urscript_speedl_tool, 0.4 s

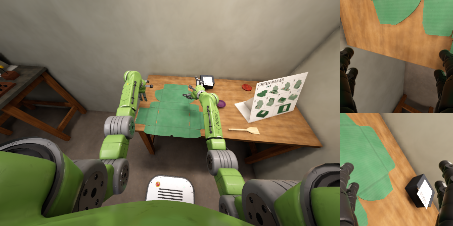R 158 584 617, -22 44 87, 55 -68 49, 126, tips 18 -74 147, 18 74 147, -18 74 147, -18 -74 147. L -194 636 642, 5 87 50, -9 50 -86, 126, tips 18 74 147, 18 -74 147, -18 -74 147, -18 74 147. Base. Camera 762, 0 83 56, 100 0 0

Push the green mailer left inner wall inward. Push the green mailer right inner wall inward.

speedl(in_tool([-0.166, 0.008, -0.006, 0.47, -0.56, -0.66]), a=5) # right
rq_move(0) # right
set_thumb([0.000, 0.000, 0.000]) # right
set_index([0.000, 0.000, 0.000]) # right
set_middle([0.000, 0.000, 0.000]) # right
set_ring([0.000, 0.000, 0.000]) # right
speedl(in_tool([0.000, 0.000, 0.000, 0.00, 0.00, 0.00]), a=5) # left
rq_move(0) # left
set_thumb([0.000, 0.000, 0.000]) # left
set_index([0.000, 0.000, 0.000]) # left
set_middle([0.000, 0.000, 0.000]) # left
set_ring([0.000, 0.000, 0.000]) # left
set_base([0.000, 0.000, 0.000])
